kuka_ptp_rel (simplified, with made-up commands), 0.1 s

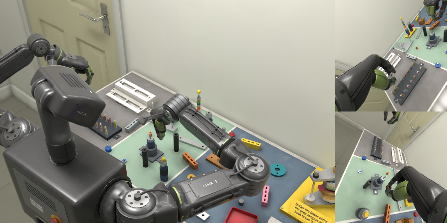R joints 84 28 -77 112 74 -64 22, 422 47 935, 3 5 -100, 45 89 6, 3, tips 17 33 124, 16 59 126, 6 45 63, -10 43 56, -22 42 51. L joints 119 94 -99 112 102 -69 -8, 405 398 1000, 6 -4 -100, -88 46 -7, 10, tips 14 -34 124, 23 -59 125, 6 -60 125, -10 -43 56, -22 -42 51. Torso joints 336. Base. Camera -405 -712 1926, 59 51 -62, 63 -77 -3

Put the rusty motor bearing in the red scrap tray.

R: PTP_REL {A1 -0.76, A2 4.28, A3 0.90, A4 2.26, A5 1.89, A6 0.17, A7 -2.63}
R: GRIP(0.3)
L: PTP_REL {A1 -0.01, A2 0.02, A3 -0.01, A4 -0.04, A5 0.03, A6 0.01, A7 -0.06}
L: GRIP(0.0)
